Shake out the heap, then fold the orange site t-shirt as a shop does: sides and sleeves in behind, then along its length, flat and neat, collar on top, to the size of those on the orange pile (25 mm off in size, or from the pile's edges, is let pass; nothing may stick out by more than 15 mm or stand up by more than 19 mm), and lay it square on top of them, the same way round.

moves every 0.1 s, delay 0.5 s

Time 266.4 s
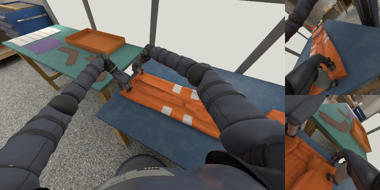C552 R493629399515599508412509547029t515525624i523570626m506567625r490540566l479539559e557571325 L472630356511599500412510547028t515477624i524433625m506434625r490460567l478461560e425587297 E490552

Rt500505500i500493500m500495500 Lt501494500i500506500m500505500
Rt500505500i500493500m500494500 Lt501494500i500506500m500506500
Rt500506499i500493499m500494499 Lt500494500i500507500m500506500
Rt500506500i500493500m500495500 Lt500494499i500508499m500506499
Rt500506500i500494500m500495500 L498504501500500501500t500493499i499509499m500507499
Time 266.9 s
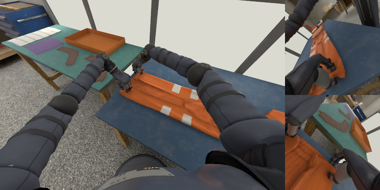C552 R493630399515599508412509547016t515530625i523562626m506561626r490540566l478539559e557571325 L472630356512599500412511547016t514470625i524439626m506440626r490460567l478461560e425587297 E490552

R500504500t500507500i500493499m500495500 L497505501t500493499i499504498m500501499
Rt500503499i500493498m500494500 Lt501492498i498507498m499504498r500500499
Rt500507498i500495499m500498499 Lt502479492i497513495m499511494r500500497l501500498
Rt502520493i497491496m499492495r500500499l500500499 Lt504468485i495520492m498518491
Rt503533487i495486494m499487492r500500497l501500497 Lt505466483i494521491m498519490r500500497l501499497
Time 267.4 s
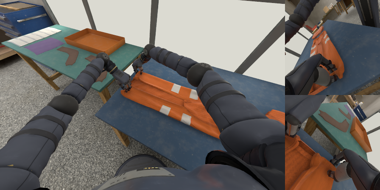C552 R493630399515599508412510547005t515534625i524554626m506554626r490540566l479539559e557571325 L472630356512599500412511547006t515465625i525445627m507445626r490460567l478461560e425587297 E490552

Rt505541481i494483492m498484490 Lr500500497l501500497
R501504501r500500497 L499505501r500500497
Rr500500497l501501498 Lr500500497l500500498
Rl501501498 Lr500500497l500500498
Rr500500497l500500498 Ll500500498
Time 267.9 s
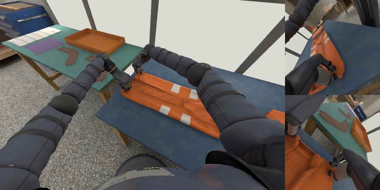C552 R493630399516598508412510547000t514534625i524548625m506551625r490540565l478539559e557571325 L472630356512599500412511547000t515461624i523447626m508446626r490460564l479461558e425587297 E490552

Rm497484490r500500497l500500498 Lr500499497l500499498
Rl500500498 L498505500l500499498
R501503500r500501498l500501498 L498504500
R502499500500500501500l500501498 L499500500501500501500r500499499l500499498
R503493499501500501500r499501498 L500494499502500502500m497519489r500499499e493498500
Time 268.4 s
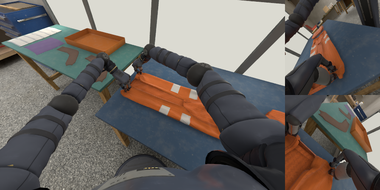C552 R493630399516598508412510547000t513537625i523547625m507550625r490540560l479540554e557571325 L472630356512599500412511547000t515461624i525448626m508446626r490460559l479461554e425587297 E490552

R504486499502500502500r499501499l500501499 L502486498503500503500l500499499e491496499
R503479498503500503500 L503479498504500503500r500499499e491494500
R504476497503500504500r500502499 L503477497504500503500
R504477497503500503500 L503477497504500502500r499499499
R503482498503500503500 L503482498503500502500r499499499
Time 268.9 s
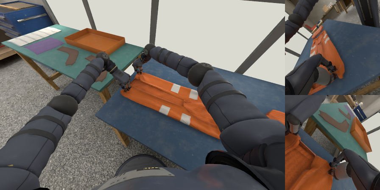C552 R494628398515599509412509547000t513537625i523547625m507550625r490541557l479541552e559571324 L472628356510599502412508547000t515461624i525448626m507446626r490459557l478459551e423587296 E490552

R502487499 L502487499502500502500
R501493500
L500498500
hold
hold
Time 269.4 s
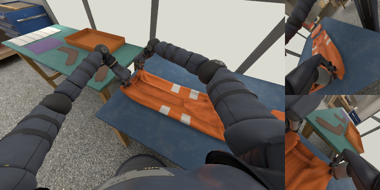C552 R495617397509599514412501547000t513537625i523547625m507550625r490543556l478541551e568567324 L473617355506599508412501548000t515462624i525448626m507446626r490458556l478458551e419584296 E490552

hold
hold
hold
hold
hold
R504493497501500500500e509493499 L504493498e497494500
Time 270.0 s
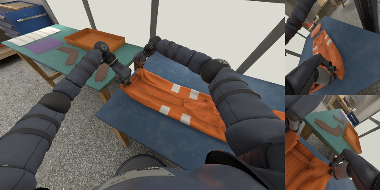C552 R496616397509599514412501547000t513537625i523547625m507550625r490543556l478541551e569566324 L474616355505599509412500548000t515462624i525448626m507446626r490457556l478458551e419583297 E490552

R509485494502500500500 L508485495501500499500e493489501
R515476492504500499500 L513475491502500499500e494489502
R519470490504500498500 L517470488502500499500
R520467489503500498500 L519467489
R520467489503500499500 L519467489501500499500
R520467489 L519467489e500481505
R520467489 L519467489e501477506
R519466489 L519467489e505479506
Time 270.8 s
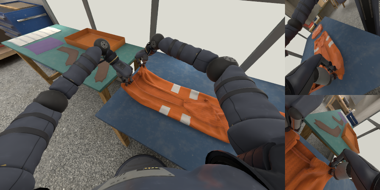C552 R502607394510598519412500547000t513537625i523547625m507550625r490543556l478541551e578561322 L479607352506599511412499548000t515462624i525448626m507446626r490457556l478458551e417579297 E490552

R520468489 L521468489
R522470488 L523470488
R524472487 L524472486
R526473486 L526473485
R527474485e522488485 L527474485
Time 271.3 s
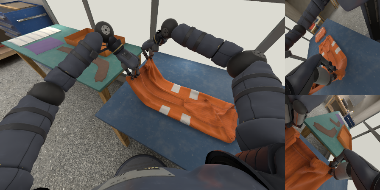C552 R512589388511597522412499547000t513537625i523547625m507550625r490543556l478541551e589554318 L489589346506599513412500547000t515462624i525448626m507446626r490457556l478458551e419570301 E490552

R528476485 L528476485
R529477484500500500500 L529478484
R530481483501500501500 L530481483501500501500
R532484483501500502500e514499489 L532483482501500502500e518478503
R533485482501500503500e525501477 L533484482502500503500e515469500
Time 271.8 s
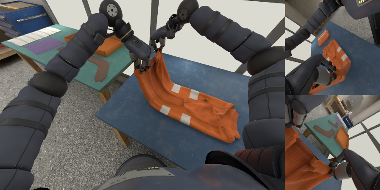C552 R524575382511597522412499547000t513537625i523547625m507550625r490543556l478541551e600548312 L501575340506599512412500548000t515462624i525448626m507446626r490457556l478458551e427562304 E490552

R533486481501500504500e526500473 L533486482502500503500e515465499
R534488481501500503500e524501473 L534489481501500502500e516466497
R533492482501500502500 L533492482501500502500e517469495
R527494486501500502500 L526494486501500502500e516474495
R519496490 L519496489501500501500e513480496
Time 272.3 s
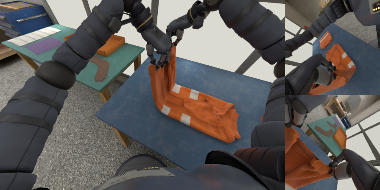C552 R542563372508597523412496547000t513537625i523547625m507550625r490543556l478541551e613547301 L520563330503599514412496547000t515462624i525448626m507446626r490457556l478458551e437550305 E490552

R509498494 L509498494e507489498
hold
L499500501
R499500501
hold
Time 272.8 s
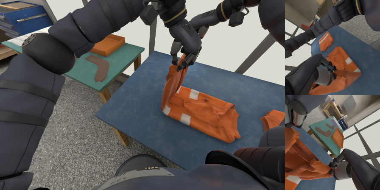C552 R557559365504597526412491547000t513537625i523547625m507550625r490543556l478541551e623548288 L534559322499599516412491547000t515462624i525448626m507446626r490457556l478458551e446535303 E490552

hold
hold
hold
hold
hold
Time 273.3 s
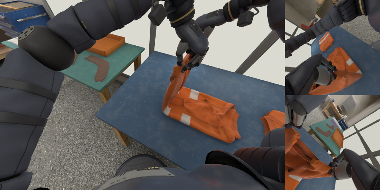C552 R558559364504597525412491547000t513537625i523547625m507550625r490543556l478541551e624548288 L536559321499599516412492547000t515462624i525448626m507446626r490457556l478458551e446534303 E490552

R499500500 L499500500
R498500500500499500500 L498500500 B500500499
R498500501 B500500498
L499499500500499500500 B500500496
R498499500 L499499500 B500500495
R497499500 L498500500 B500500494
R495500501501499500500 L496500501500499500500 B500500493
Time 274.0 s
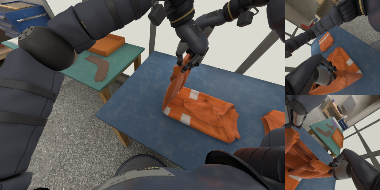C552 R558559364504597525412491547000t513537625i523547625m507550625r490543556l478541551e624548288 L535559321499599516412492547000t515462624i525448626m507446626r490457556l478458551e446534303 E490552

R494500502 L495500501 B500500491
R493500502500499500500 L495500501500499500500 B500500490
R492499503500498500500 L495500501500498500500 B500500490
R491500503500498500500 L493499502 B500500489
R489500504500498500500 L491500502500498500500 B500500488
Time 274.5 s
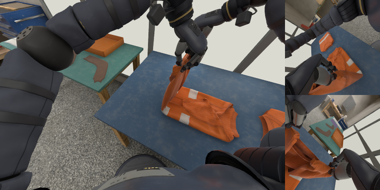C552 R557559364504597525412491546000t513537625i523547625m507550625r490543556l478541551e623548289 L535559322499599516412492546000t515462624i525448626m507446626r490457556l478458551e445534303 E490552

R488499504500498500500 L491500502500498500500 B500500487
R487499504500497500500 L492500502500498501500 B500500486
R487500504500497500500 L491499502500497501500 B500500484
R486500504500497500500 L490500502500497500500 B500500484
R485499504500497500500 L489500502500497500500 B500500483
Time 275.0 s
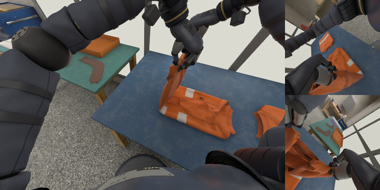C552 R552559366503597526410491543000t513537625i523547625m507550625r490543556l478541551e621548292 L531559323499599516410492543000t515462624i525448626m507446626r490457556l478458551e441535303 E490552

R482499504500497500500 L487500502500497500500 B500500482
R482500504500497500500 L487500502500497500500 B500500481
R482500505500497500500 L487500503500497500500e487498498 B500500481
R480500505501496500500 L486499502500496500500e485497497 B500500480
R479500504501496500500 L485499502500496500500e485499497 B500500479
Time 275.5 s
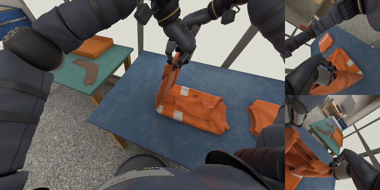C552 R544559368501597526408491538000t513537625i523547625m507550625r490543556l478541551e616547298 L526559324497599516408491539000t515462624i525448626m507446626r490457556l478458551e436535303 E490552

R479500504500496500500 L485500502500496500500e487501498 B500500479
R478499504500496500500 L485500502500496500500e485500497 B500500478
R477500504500496500500 L484500502500496500500 B500500478
R477500503500496501500 L483500501500496500500 B500500477
R476500503500496501500 L483500501500496500500 B500500477
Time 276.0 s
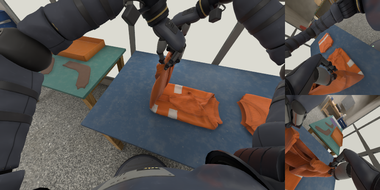C552 R535559370500596526406491532000t513537625i523547625m507550625r490543556l478541551e611547303 L519559325497599516406491533000t515462624i525448626m507446626r490457556l478458551e429535302 E490552

R475499503500496500500e483495511 L483499501500495500500 B500500476
R475500502500495500500e482494511 L482499500499495500500 B500500476
R475499502501495500500 L481499500499495500500 B500500475
R474499501501495500500 L482500500500495501500 B500500475
R473499501500495500500 L482500500500495501500 B500500475
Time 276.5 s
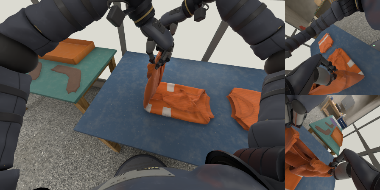C552 R523559372497597526404491525000t513537625i523547625m507550625r490543556l478541551e602546310 L510559326496599516404491526000t515462624i525448626m507446626r490457556l478458551e421536301 E490552

R473500501500495500500 L481500499500496500500 B500500475
R473500500500495500500 L480500499500496500500e481499491 B500500475
R473500499500495500500 L481500499500495500500 B500500475
R473500499500495500500 L481499498500495500500 B500500475
R473500499500495500500 L481500497500495500500 B500500475
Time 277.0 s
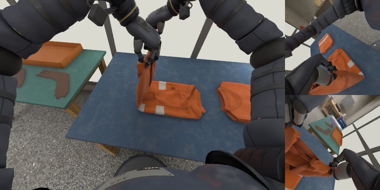C552 R507558374495597525402491516000t513537625i523547625m507550625r490543556l478541551e591544316 L500559326493599515402491516000t515462624i525448626m507446626r490457556l478458551e412536297 E490552

R473500498500495501500 L481500497500495500500 B500500475
R473500498501496501500e481495505 L481500498500495500500 B500500475
R473499497501496500500e480495504 L482500497500495500500 B500500475
R473499496500495500500e477498505 L482500496500495500500 B500500476
R473499496500495500500e477499504 L481499496500495501500 B500500476
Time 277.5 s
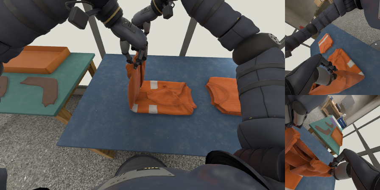C552 R494559374493597525401491507000t513537625i523547625m507550625r490543556l478541551e580543320 L490559326493599515401491508000t515462624i525448626m507446626r490457556l478458551e403537293 E490552

R474500496500495500500e478498503 L481500496500495501500 B500500476
R475500495500495500500 L483500496500495500500 B500500477
R475499495500495500500 L483499496500495500500 B500500478
R475499494500495500500 L483500495499496500500 B500500478
R476500494501496500500 L483500494500496500500 B500500478
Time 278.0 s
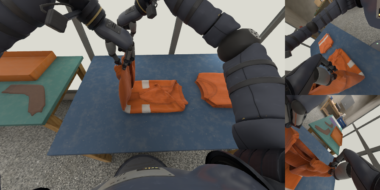C552 R479559372491597524400491498000t513537625i523547625m507550625r490543556l478541551e568542323 L480559324491599514400492498000t515462624i525448626m507446626r490457556l478458551e394538287 E490552

R477500494501496500500 L484500495500496500500 B500500479
R478500494500496500500 L485499495500496500500 B500500480
R478500494500496500500 L485500495500496500500e489498487 B500500480
R478500494500496501500 L486500494500496500500 B500500481
R479499493500496501500 L487500494500496500500 B500500482
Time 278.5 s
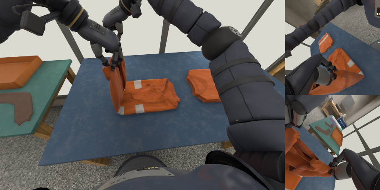C552 R465559369489597523401491489000t513537625i523547625m507550625r490543556l478541551e556541324 L470559321490599513401491490000t515462624i525448626m507446626r490457556l478458551e387539281 E490552

R481500493500496500500 L487499494500496500500 B500500483
R482499493500496500500 L487500495499496500500 B500500483
R482499493500497500500e484495496 L488500495499496500500 B500500484
R483500493500497500500 L489500495500497500500 B500500485
R484500494501497500500 L489499494500497501500 B500500487
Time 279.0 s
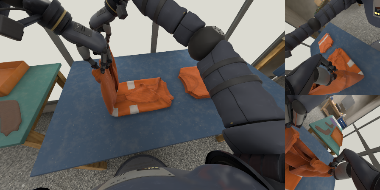C552 R453559366486597522402491481000t513537625i523547625m507550625r490543556l478541551e545541323 L462559319489599512402492482000t515462624i525448626m507446626r490457556l478458551e380539274 E490552

R485500494500497500500 L489500494500497501500 B500500488
R486499494500497500500 L490500495500497500500 B500500488
R488499494500498500500 L492500496 B500500489
R489499495500498500500 L493500496500498500500 B500500490
R490500495500498500500 L493500496500498500500 B500500491
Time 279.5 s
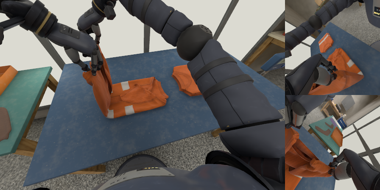C552 R443559362485597521404491475000t513537625i523547625m507550625r490543556l478541551e535540322 L455559316488599511404492475000t515462624i525448626m507446626r490457556l478458551e376540268 E490552

R490500495500498500500 L493499496500498500500 B500500492
R491500495500498500500 L494499496500498500500 B500500494
R493499496500498500500 L495500497500498500500 B500500495
R493499496 L496500497 B500500496
R495500498 L497500498500499500500 B500500497
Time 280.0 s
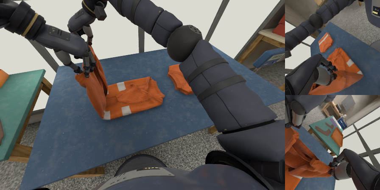C552 R435559359484597520405491470000t513537625i523547625m507550625r490543556l478541551e527539319 L450559313488599511405491470000t515462624i525448626m507446626r490457556l478458551e373541262 E490552

R496500498501499501500 L498500498
R497500498 L498500499500499500500
R498500499500499500500 L499499499
R498500499 L499499499
hold
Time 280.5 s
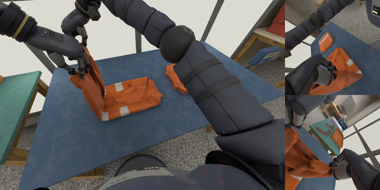C552 R432559357484597520406491468000t513537625i523547625m507550625r490543556l478541551e523539318 L447559311487599510406491468000t515462624i525448626m507446626r490457556l478458551e371542260 E490552

hold
hold
hold
hold
hold
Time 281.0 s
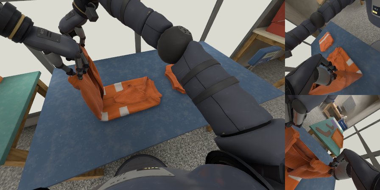C552 R430559356483597520406491466000t513537625i523547625m507550625r490543556l478541551e522539317 L446559311487599510406492466000t515462624i525448626m507446626r490457556l478458551e371542259 E490552

E501499
E514494
E532487
E543483
E535486
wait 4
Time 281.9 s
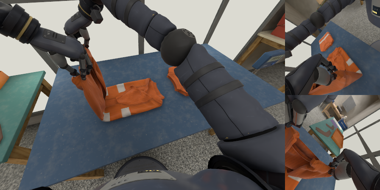C550 R440560361485597521404491473000t513537625i523547625m507550625r490543556l478541551e528539315 L453560314488599511404491474000t515462624i525448626m507446626r490457556l478458551e373543268 E494550

hold
hold
R507500501500500501500 L507500501500500501500
R516501502500500502500e522501505 L516501502501500502500
R527501504500500504500e534505507 L527501504501500504500
R535501505500500505500 L534501505501500505500
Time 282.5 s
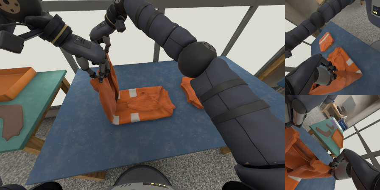C548 R453561366487597523402491483000t513537625i523547625m507550625r490543556l478541551e537540311 L461560318489599512402491483000t515462624i525448626m507446626r490457556l478458551e378543280 E500548

R537502506500500505500 L536502506501500506500
R535504506499500504500 L535504505501500505500
R533507505499500504500 L534506505500500505500
R533509505499500505500 L533509505500500505500
R534510506499500505500 L534510505500500504500e532491518
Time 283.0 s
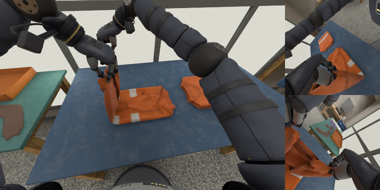C548 R463561367482596523403486483000t513537625i523547625m507550625r490543556l478541551e550543314 L471561320484598513402487483000t515462624i525448626m507446626r490457556l478458551e386540288 E500548

R534511506499500505500 L534511505499500504500e532492516
R533513505499500504500 L532513505499500504500e533495515
R531515505499500504500 L531515505500500504500e533498514
R530517505499500504500 L530517505500501504500e533500513
R530518505499500505500 L530518505499501505500e533502512
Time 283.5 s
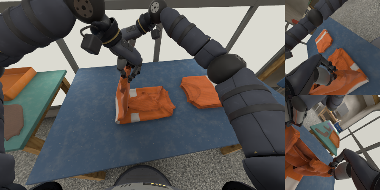C548 R481565371474594522404477483000t513537625i523547625m507550625r490543556l478541551e568552315 L489565323475596513404477483000t515462624i525448626m507446626r490457556l478458551e403535301 E500548

R529520505499500505500 L529520505499500505500e534502510
R528521505499500505500 L528521504500500504500
R526522504499500505500 L526522504500500504500
R524524504499500505500e515517491 L525524504499500505500
R524526504499500505500e513516492 L524526504499500506500
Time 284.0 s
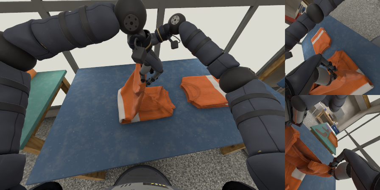C548 R498573373466592520406469484000t513537625i523547625m507550625r490543556l478541551e581562312 L506573326467594512406469484000t515462624i525448626m507446626r490457556l478458551e422534308 E500548

R524527504499500505500m498484491e511516492 L524527503499500505500
R521528503499500505500 L521528503500500505500
R519529503499500505500 L519529503500500505500
R517530503499500505500 L517530503500500504500
R516531503499500504500 L516530503499500504500
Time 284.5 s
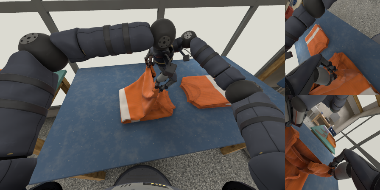C548 R513587376456588519410459485000t513537625i523547625m506550625r490543556l478541551e590571307 L521587329456590510410458485000t515462624i525448626m507446626r490457556l478458551e440537312 E500548

R515532503499500504500 L515531502499500504500e524524500
R514532502499500505500 L514532502500500504500e523526499
R512532502499500505500 L512533502500500505500e523532498
R509532501500500504500 L510532502500501505500e521529497
R507527501500500503500e497511498 L507527500499500504500e516520496
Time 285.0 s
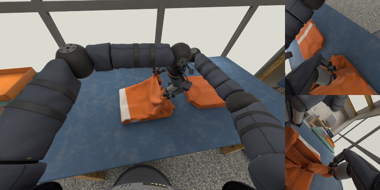C548 R522602378449584517414451485000t513537625i523547625m506550625r490543556l478541551e592581303 L530602330449586508414451485000t515462624i525448626m507446626r490457556l478458551e455544313 E500548

R505520501499500503500e493507501 L505519500e511516497
R502507501 L503508500500500501500e506508498
R499504499 L500503500t505466483e501504499
hold
hold
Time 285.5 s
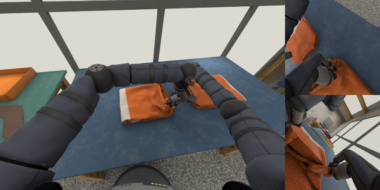C548 R528618378442580516418444486000t513537625i523547625m506549625r490543556l478541551e590589301 L536618331442581507419443486000t515462624i525449626m507447626r490457556l478458551e467558312 E500548

hold
hold
R500499500
hold
hold
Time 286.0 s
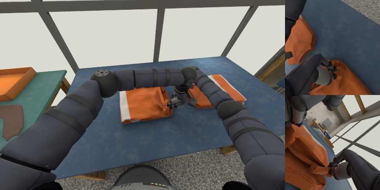C548 R528621379441579516419443486000t513537625i523547625m506549625r490543556l478541551e588590302 L537621331441581507419443486000t515462624i525449626m507447626r490457556l478458551e468561311 E500548

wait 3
R496491499500500499500 L496492499500500499500
R491482498501500498500 L491482498500500497500
R486471497501500496500 L485471498500500496500
R481464496501500495500 L481464497500500495500
R478461496501500494500 L478461496500500494500
R478462496501500494500 L477461496501499494500
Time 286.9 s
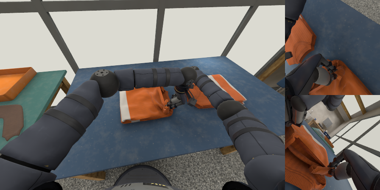C548 R528620379441579516419443486000t513537625i523547625m506549625r490543556l478541551e588589301 L536620331442581507419443486000t515462624i525449626m507447626r490457556l478458551e467561311 E500548

R477462496501500493500e499476509 L476462496501499494500e466482502
R475463496501500493500e496474510 L475463495501500493500e465483500
R474464495501500493500e492474511 L474464495501500493500e464487498
R472465495502500493500 L473466495500500493500e466490497
R470467495502500493500 L470468495500500494500e464491495
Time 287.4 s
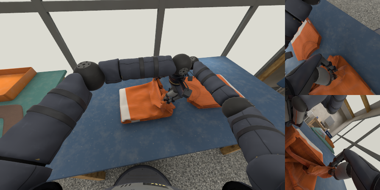C548 R519604377448584517414450485000t513537625i523547625m506549625r490543556l478541551e591582303 L528604330449586508414451486000t515462624i525449626m507446626r490457556l478458551e451553314 E500548

R467471494501500494500 L467471495501500494500e462493493
R465473494501500494500 L465473494501500494500
R464474494501500494500 L464475494501500494500
R462477493501500494500 L462477494501500494500
R461480493501500494500 L461480493500500494500
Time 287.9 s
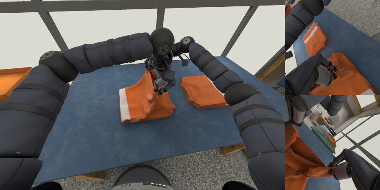C548 R504583375461590520408464484000t513537625i523547625m506549625r490543556l478541551e586568309 L512583327462592510408464484000t515461624i525448626m507446626r490457556l478458551e431546313 E500548

R460483493502500494500 L460484493500500494500
R459486493502500494500e464476505 L459486493500500495500
R458488493501500494500 L458488493501500495500
R458489492501500494500 L458490492501500495500e459505471
R457494492501500495500e460480496 L457494492500500495500
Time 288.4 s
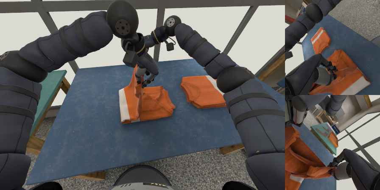C548 R487571372471593521405474484000t513537625i523547625m506550625r490543556l478541551e571556314 L495571324472595512405475484000t515461624i525448626m507446626r490457556l478458551e409546306 E500548

R458497492501500496500e462478493 L458497493500500496500
R466499494501500497500e468481492 L466499495500500497500
R476499496501500498500e475486493 L477500496500500498500
R489499498 L489500498
R498499500
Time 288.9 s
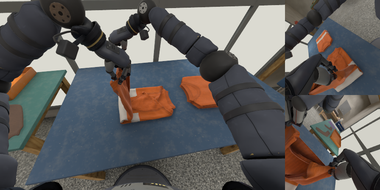C548 R465564368481596523403485483000t513538625i523547625m506550625r490543556l478541551e550544314 L473564320483598514403485483000t515461624i525448626m507446626r490457556l478458551e387549292 E500548

hold
L501500500
hold
hold
hold
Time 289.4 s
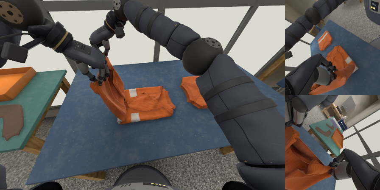C548 R451564365486596524402490483000t513538625i523547625m506550625r490543556l478541551e539538312 L460564318487598514402490483000t515461624i525448626m507446626r490457556l478458551e379552283 E500548

hold
hold
hold
hold
hold
